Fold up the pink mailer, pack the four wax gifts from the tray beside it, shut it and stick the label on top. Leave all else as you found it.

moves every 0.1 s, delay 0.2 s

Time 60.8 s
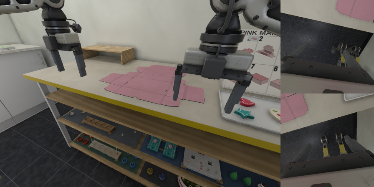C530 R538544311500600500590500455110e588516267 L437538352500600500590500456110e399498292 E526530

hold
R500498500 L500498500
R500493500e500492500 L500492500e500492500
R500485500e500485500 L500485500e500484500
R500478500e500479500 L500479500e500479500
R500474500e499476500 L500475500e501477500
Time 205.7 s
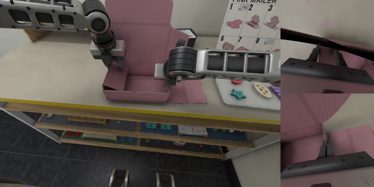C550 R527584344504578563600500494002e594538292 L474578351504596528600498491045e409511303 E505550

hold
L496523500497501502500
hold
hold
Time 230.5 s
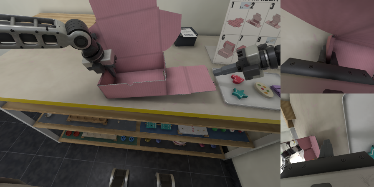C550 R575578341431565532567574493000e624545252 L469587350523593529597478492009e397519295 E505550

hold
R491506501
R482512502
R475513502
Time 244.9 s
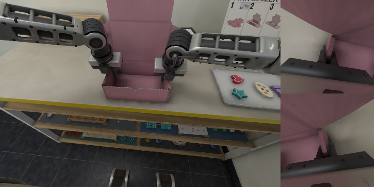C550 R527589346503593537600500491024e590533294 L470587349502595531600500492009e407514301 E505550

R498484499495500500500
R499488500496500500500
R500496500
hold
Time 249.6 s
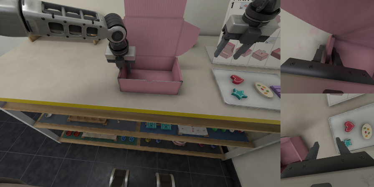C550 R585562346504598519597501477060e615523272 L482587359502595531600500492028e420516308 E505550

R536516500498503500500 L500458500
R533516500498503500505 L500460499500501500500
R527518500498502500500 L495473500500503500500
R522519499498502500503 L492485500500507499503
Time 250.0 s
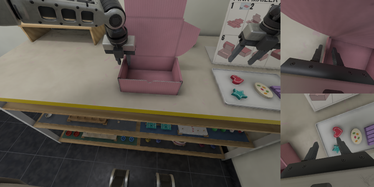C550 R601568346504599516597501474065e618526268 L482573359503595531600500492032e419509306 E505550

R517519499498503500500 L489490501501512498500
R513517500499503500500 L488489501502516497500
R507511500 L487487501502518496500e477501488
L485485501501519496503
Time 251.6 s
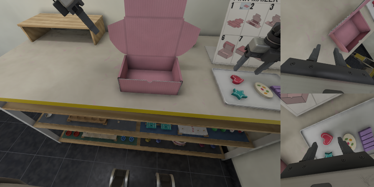C550 R611578346504599513595500470068e619529267 L457545365545588515550489414044e399513295 E505550

L500490515502519497500
L509494514502518496500
L514500511502518496500
L516504509502518497503
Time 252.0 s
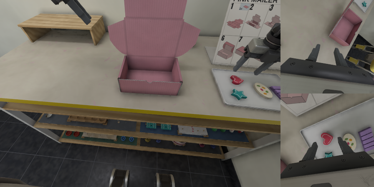C550 R611579346504599513595500470068e619529267 L454539370553585503523489403047e408513302 E505550

L515505507502514498500
L513504504501509499500
L507502501
hold
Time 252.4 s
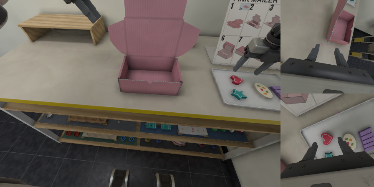C550 R611579346504599513595500470068e619529267 L460539374556582491497491400050e428513309 E505550

hold
L499500501
hold
hold
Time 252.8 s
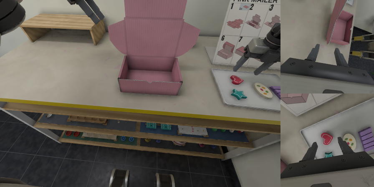C550 R611578346504599513595500470068e619529267 L462540374556582489494491401050e434512311 E505550

hold
hold
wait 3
R500512500500499500497
R500524500
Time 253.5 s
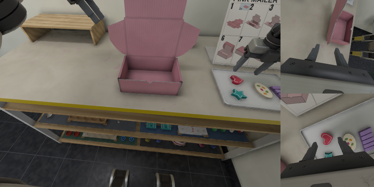C550 R611579346504599513595500470068e619529267 L462540375556582490494491401050e434512311 E505550

R500527499499499500497
R499523499
R499516500
R500510500
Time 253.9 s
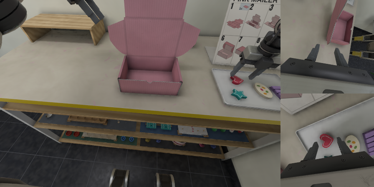C550 R611588346504599513596500471062e619533267 L462540375556582490494491401050e434512311 E505550

hold
hold
R500500500501500500503
hold
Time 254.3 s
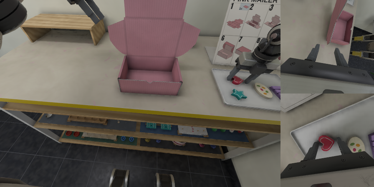C550 R611591346504599513596500471062e619534267 L462540375556582490494491401050e434512311 E505550

R501500500500500500497
hold
hold
hold
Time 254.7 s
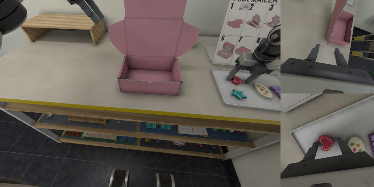C550 R611591346504599513596500471062e619534267 L462540375556582490494491401050e434512311 E505550

R500500500500500500497
hold
R500500500500500500497
hold
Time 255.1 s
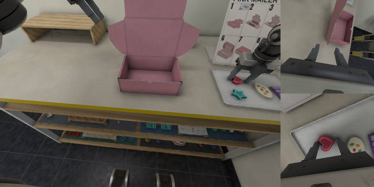C550 R611591346504599513596500471059e619534267 L462540375556582489494491401050e435512311 E505550

R500500500500500500497
hold
R500500500500500500497
hold
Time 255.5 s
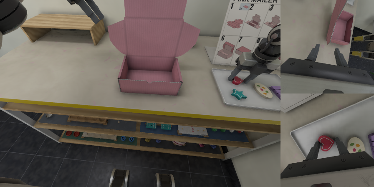C550 R611591346504599513596500471053e619534267 L462540375556582489494491401050e435512311 E505550

R500500500500500500497
hold
R500500500500500500497
hold
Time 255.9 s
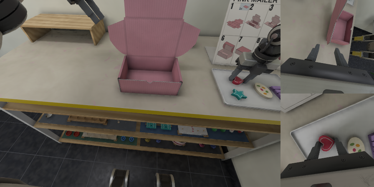C550 R611591346504599513596500471047e619534267 L462540375556582489494491401050e435512311 E505550

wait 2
R500493500
R500486501
R499480500
R496477500
R492474501500499500500
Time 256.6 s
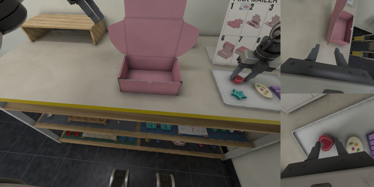C550 R611587346504599513596500471047e619532267 L462540375556582489494491401050e435512311 E505550

R486472502500498500500
R480472502500498500500
R475473503500498500500
R469476503499497500500
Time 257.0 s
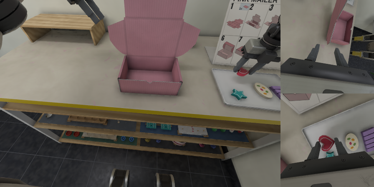C550 R606576346504599514596500473047e618528269 L462540375556582489494491401050e435512311 E505550

R463478504499497500500
R459481505500497500500
R456485505500497500500e485489517
R455488505500497500500
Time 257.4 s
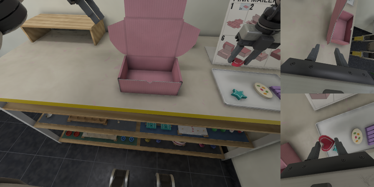C550 R592565348503599513597500476047e613524275 L462540375556582489494491401050e435512311 E505550

R454491505500497500500 L500499500
R452494504500497501500
R451495505500497501500
R451498505500497500500
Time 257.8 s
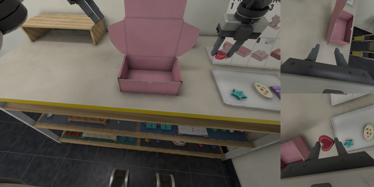C550 R572561350503599513598500481047e605521283 L462540375556582489494491401050e435512311 E505550

R452501505500497500500
R455504504500497500500
R457506504500497500500
R459508503500497500500
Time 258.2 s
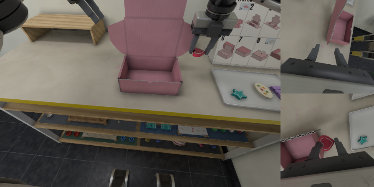C550 R551560352502599513599500485047e594520292 L462540375556582489494491401050e435512311 E505550

R461510503500497501500
R466513503
R471515503501498500500
R478517503
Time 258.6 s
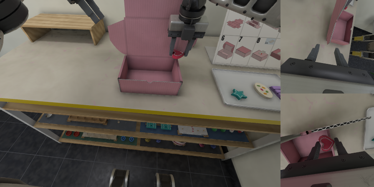C550 R534564354501599513599500490047e583522297 L462540375556582490494491401050e435512311 E505550

R485518502
R493511501
R498503500
L500500500
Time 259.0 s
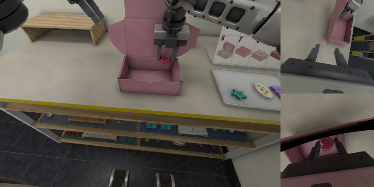C550 R526571355502599514600500491047e578524299 L462540375556582490494491401050e435512311 E505550

R500500500
hold
R500502500
R500515500
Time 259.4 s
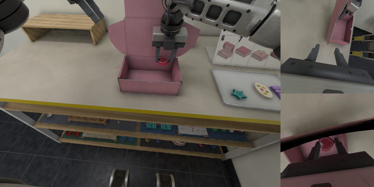C550 R525571355501599514600500491047e578525299 L462540375556582489494491401050e436512311 E505550

R500528500
R500533501
R501530500
R501526499
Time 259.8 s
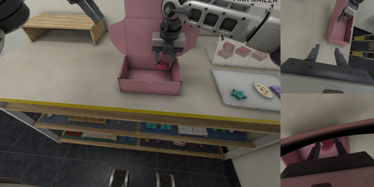C550 R525580355501599514600500491047e578529300 L462540375556582489494491401050e436512311 E505550

R500521500
R500514500
R500507500
R500503499
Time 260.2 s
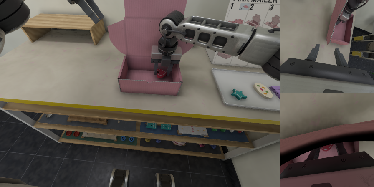C550 R525589355501599514600500491047e578533299 L462540375556582490494491401050e436512311 E505550

hold
hold
hold
R500500500500500500511
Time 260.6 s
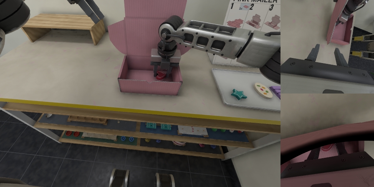C550 R525591355501599514600500491047e578534299 L462540375556582490494491401050e436512311 E505550

hold
hold
hold
R500497500
R500491500
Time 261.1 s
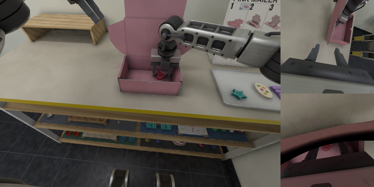C550 R525591355501599514600500491058e578534299 L462540375556582490494491401050e436512311 E505550

R500481501
R500470501
R500461501
R501458500
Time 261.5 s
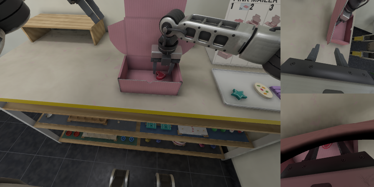C550 R525583355501599514600500491058e578530299 L462540375556582489494491401050e436512311 E505550

R501467500
R501484500
hold
hold
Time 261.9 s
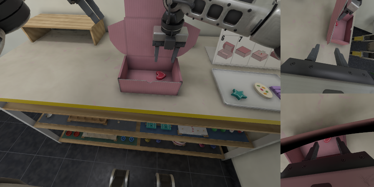C550 R525570355501599514600500491058e578524299 L462540375556582490494491401050e436512311 E505550

R505493498
R511485496
R519482492
R525485489
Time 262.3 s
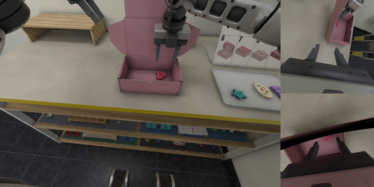C550 R528567354501599514600500491058e580522298 L462540375556582489494491401050e436512311 E505550

R531488487
R535490486499500500504
R538493485
R540495484
